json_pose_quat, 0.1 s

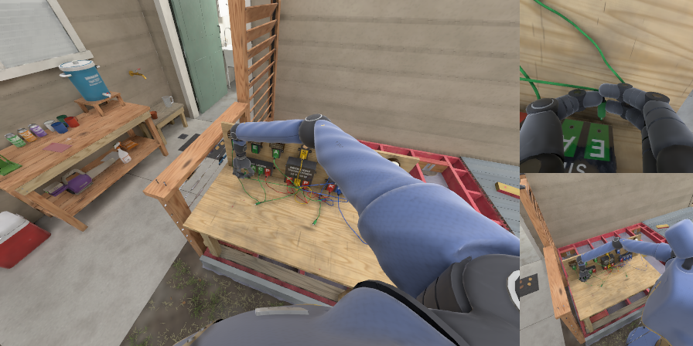R 939 -82 60, 5 -1 -100, 39 92 1, 0, tips 0 -18 158, 15 -2 158, -15 9 162. Camera 138 -23 920, 68 -15 -72, -21 -98 0
{"arm": {"position": [0.939, -0.082, 0.060], "rotation": [0.025, 0.198, 0.980, 0.001], "gripper": 0.000, "thumb": [0.000, -0.018, 0.158], "index": [0.015, -0.002, 0.158], "middle": [-0.015, 0.009, 0.162]}}

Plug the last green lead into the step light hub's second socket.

{"arm": {"position": [0.938, -0.082, 0.061], "rotation": [0.024, 0.200, 0.979, 0.002], "thumb": [0.000, -0.003, 0.151], "index": [0.015, -0.006, 0.153], "middle": [-0.015, -0.006, 0.154]}}
